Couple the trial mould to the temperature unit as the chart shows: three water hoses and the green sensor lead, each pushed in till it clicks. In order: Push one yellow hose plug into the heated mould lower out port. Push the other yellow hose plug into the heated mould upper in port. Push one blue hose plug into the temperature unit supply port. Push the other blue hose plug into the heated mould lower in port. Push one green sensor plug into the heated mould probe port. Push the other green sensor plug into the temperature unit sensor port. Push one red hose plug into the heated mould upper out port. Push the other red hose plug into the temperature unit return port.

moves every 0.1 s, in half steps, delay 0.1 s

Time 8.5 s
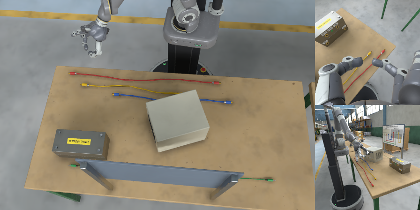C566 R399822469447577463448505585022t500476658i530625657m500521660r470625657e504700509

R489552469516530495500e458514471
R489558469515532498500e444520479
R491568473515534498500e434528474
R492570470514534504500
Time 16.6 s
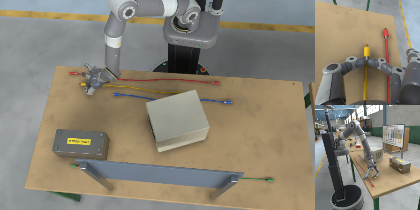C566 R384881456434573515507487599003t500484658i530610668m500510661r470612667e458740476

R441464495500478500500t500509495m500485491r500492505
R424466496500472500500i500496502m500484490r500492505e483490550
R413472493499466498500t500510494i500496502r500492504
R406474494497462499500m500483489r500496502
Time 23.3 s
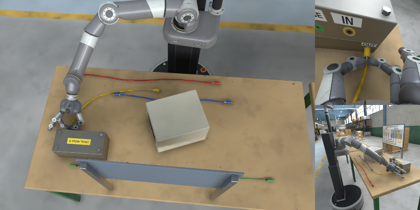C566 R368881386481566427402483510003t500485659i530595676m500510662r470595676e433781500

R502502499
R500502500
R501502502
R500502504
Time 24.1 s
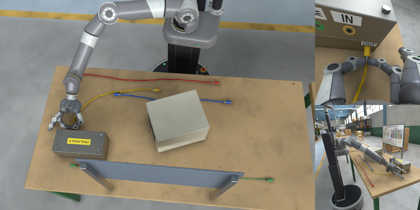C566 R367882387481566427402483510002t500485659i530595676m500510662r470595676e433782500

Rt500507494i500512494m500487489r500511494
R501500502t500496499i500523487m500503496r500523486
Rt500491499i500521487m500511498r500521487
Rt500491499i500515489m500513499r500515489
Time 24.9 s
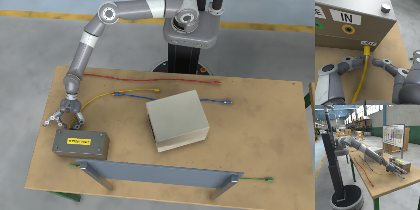C566 R367882387481566427402483510023t500476658i530625657m500522660r470624658e433782501

R501496502
R501490506
R503480512
R507470519
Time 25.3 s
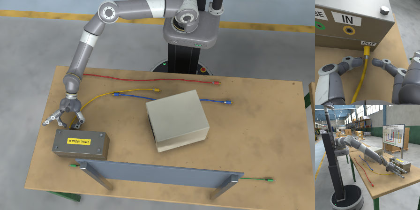C566 R368879388481566427402483510023t500476658i530625657m500521660r470624657e433779502

R512458525500498500500
R520446530503494501500
R530436536503488501500
R543434538503482498500
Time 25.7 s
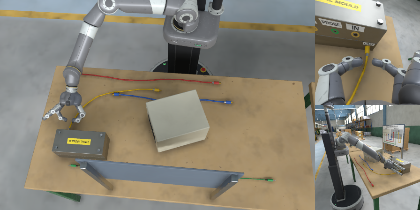C566 R372868395484567427402482505023t500476658i530625657m500521660r470624657e435768510

R555440539505476497500
R566452538505470497500
R576466539505464497500
R581478543504462495500
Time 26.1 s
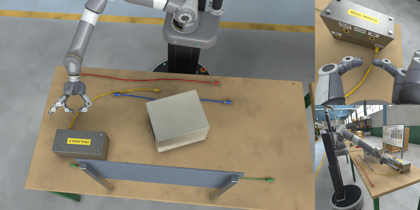C566 R386857403499569428403483485023t500476658i530625657m500521660r470624657e439756518

R584490546504462495500
R585498547504460495500
R587500546503460498500
R590500547503460498500
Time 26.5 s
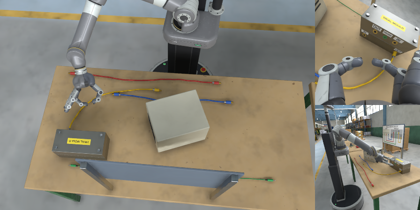C566 R405856414520571432411485458023t500476658i530625657m500521660r470624657e441752526

R593498548502462499500
R593500548501462497500
R594502550501462497500
R594502550502462499500
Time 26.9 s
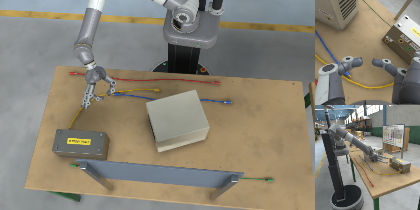C566 R426856424537571441425485435023t500476658i530625657m500521660r470624657e444748532

R594500550502462499500
R594498550500462500500
R592500551501462502500
R590506552503462501500
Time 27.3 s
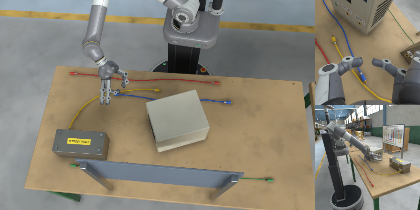C566 R447856436551572453446484417023t500476658i530625657m500521660r470624657e448743535

R588516548503464498500e504496502
R582530542502466499500e496508498
R575546537503468501500e487516486
R566556531504472500500
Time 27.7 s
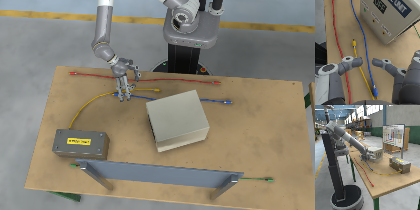C566 R465862446560573468469485406023t500476658i530625657m500521660r470624657e448744535

R555562523503480498500
R542562517502486499500
R530552512501490502500
R521540504501494502500
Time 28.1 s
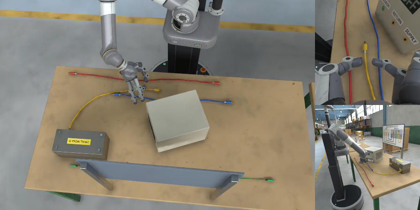C566 R475875450564573477480486403023t500476658i530625657m500521660r470624657e443751531

R513528499
R506516499
R503506501
hold
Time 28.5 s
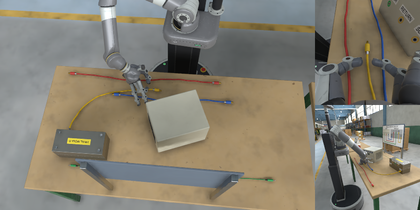C566 R477880450564573477481487403023t500476658i530625657m500521660r470624657e441754529

hold
hold
R503502498
R510506497500498500500
R518514494500496500500
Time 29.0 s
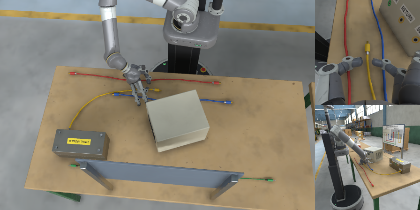C566 R478880450564573478482487403023t500476658i530625657m500521660r470624657e441754528

R523518491
R524520490500498500500
R519520493501498502500
R512518497
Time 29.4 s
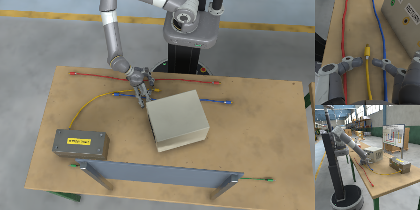C566 R483885448564574479484487402023t500476658i530625657m500521660r470624657e439757524

R505514497500498500500
R502510499
R500506500
hold
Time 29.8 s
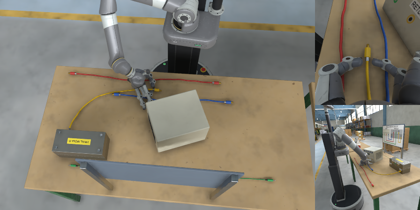C566 R484887448565574480484487402022t500476657i530625657m500521660r470624657e438759523

Rt500504501m500496500
Rt500505501m500495500
Rm500495500
Rt500504500m500495500
Rt500503500m500495500
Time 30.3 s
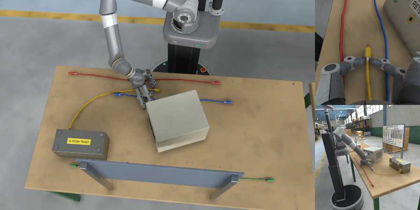C566 R484887448565574480484487402013t500480658i530625657m500516660r470624657e438759523

Rt500503500m500495500
Rt500504500m500495500
Rt500504500m500495500
Rt500499500m500499500
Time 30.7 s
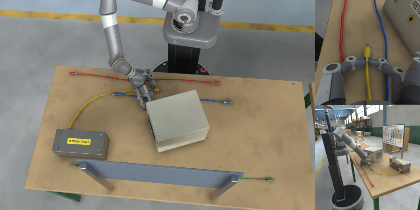C566 R484887448565574480484487402005t500484658i530625657m500511661r470624657e438759523

Rt500503498i500498501m500494496r500498502
Ri500497503m500493496r500497503
Ri500496503
Rt500504498i500493505r500496503
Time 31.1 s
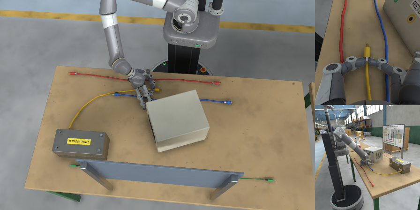C566 R484887448565574480484487402004t500484658i530623659m500511660r470623659e438759523

Ri500493506m500492496r500495504
Rt500505498i500492506r500495504
Rt500505497i500492506m500491495r500492506
R500498500t500506497i500496503m500490495
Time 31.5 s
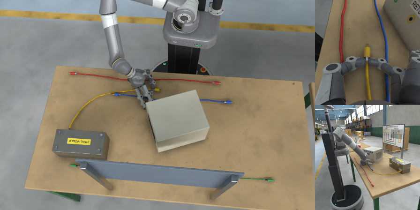C566 R483887447565574480485487402004t500484658i530614666m500511661r470619662e438759523

R500496500i500497502m500489494
R500488500t500507496r500494505
R500476500i500499500m500488493r500494504
R494464497500504500500t500508495i500499500m500487492r500497502
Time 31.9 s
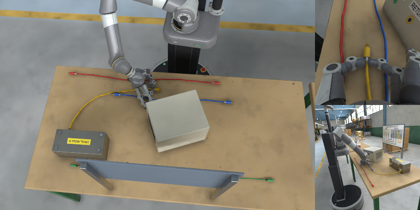C566 R483885448564574480485487402004t500484658i530609669m500510661r470613667e439756524

R486452492500508500500i500496502m500486492
R474442487500510500500t500508496i500492505m500488493r500495503
R464436482499514498500i500492505r500493504
R454436476499520498500i500492504m500487492r500493504e521470532
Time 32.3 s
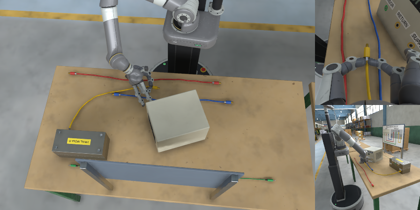C566 R479874445563574476478487403004t500484658i530604672m500510661r470608670e444748528

R443436470499524498500t500510494m500484490r500493504
R434444467499526498500t500511494i500496502m500482489r500494503
R430454464499528498500
R424466461499532498500t500512493i500499500m500481488
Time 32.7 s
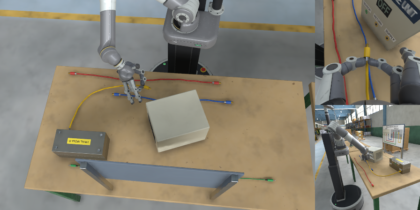C566 R466861438557574464461486409003t500484658i530597675m500510661r470600674e448742533

R420476461499534498500m500480487r500497501
R418486462499534498500t500513492r500498501
R415492462501536497500i500501500m500479486
R415496462501538497500t500514492m500478486r500501500
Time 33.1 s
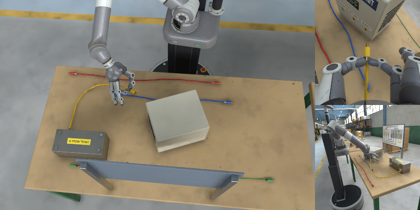C566 R448856430548573451439487422003t500484658i530596675m500510661r470597675e447743532

R415498462500538500500t500514491i500501500m500477485
R415498462500536500500t500515491m500477484
R415498462500536500500i500499500m500476483r500499500
R414500460501538502500e493510483
